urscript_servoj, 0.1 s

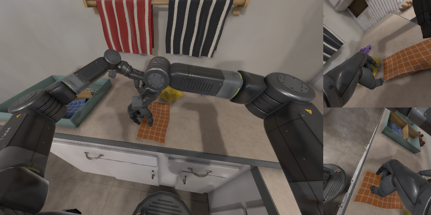R joints 99 7 -83 97 95 -73 14, 350 123 87, -9 -21 -97, 20 95 -22, 25, tips 15 19 124, 15 75 125, 6 43 74, -10 40 66, -22 39 60. L joints 86 41 -72 70 121 -72 -53, 559 159 87, 0 -22 -98, -19 96 -22, 23, tips 15 -20 124, 15 -74 126, 6 -43 74, -10 -41 66, -22 -39 60. Torso joints 305. Base. Head 8 42. Camera 92 14 434, 71 10 -69, 14 -99 0
servoj([1.7294, 0.1160, -1.4527, 1.6887, 1.6507, -1.2659, 0.2450]) # right
rq_move(189) # right
set_thumb([0.015, 0.019, 0.124]) # right
set_index([0.015, 0.075, 0.125]) # right
set_middle([0.006, 0.043, 0.074]) # right
set_ring([-0.010, 0.040, 0.066]) # right
set_little([-0.022, 0.039, 0.060]) # right
servoj([1.4972, 0.7148, -1.2558, 1.2283, 2.1068, -1.2494, -0.9213]) # left
rq_move(193) # left
set_thumb([0.015, -0.020, 0.124]) # left
set_index([0.015, -0.074, 0.126]) # left
set_middle([0.006, -0.043, 0.074]) # left
set_ring([-0.010, -0.041, 0.066]) # left
set_little([-0.022, -0.039, 0.060]) # left
set_torso([0.305])
set_base([0.000, 0.000, 0.0000])
set_head([0.1391, 0.7316])

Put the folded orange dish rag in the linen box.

servoj([1.7207, 0.2067, -1.4330, 1.7668, 1.6273, -1.2294, 0.3745]) # right
rq_move(178) # right
set_thumb([0.015, 0.016, 0.124]) # right
set_index([0.015, 0.078, 0.125]) # right
set_ring([-0.010, 0.041, 0.065]) # right
set_little([-0.021, 0.039, 0.059]) # right
servoj([1.5395, 0.7491, -1.2909, 1.3075, 2.0424, -1.2096, -0.7400]) # left
rq_move(182) # left
set_thumb([0.015, -0.016, 0.124]) # left
set_index([0.015, -0.077, 0.126]) # left
set_base([0.000, 0.000, 0.0002])
